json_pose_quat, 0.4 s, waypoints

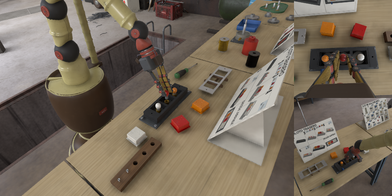R 617 93 88, 45 -1 -89, -2 -100 0, 22. Base. Camera 1005 -461 628, -51 56 -65, 78 62 -8
{"arm": {"position": [0.617, 0.093, 0.088], "rotation": [0.002, 0.973, -0.009, 0.232], "gripper": 0.022}, "base": [0.000, 0.000, 0.000]}

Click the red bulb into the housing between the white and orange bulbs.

{"arm": {"position": [0.617, 0.093, 0.065], "rotation": [0.001, 0.973, -0.009, 0.232], "gripper": 0.017}}
